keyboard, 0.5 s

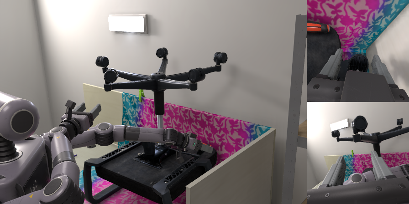R -257 384 1172, 33 -17 93, 94 1 -34, 57. L 204 688 1402, 78 50 39, 53 -18 -83, 67. Camera 1027, -2 30 95, 100 5 0

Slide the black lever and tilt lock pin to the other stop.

L> x37
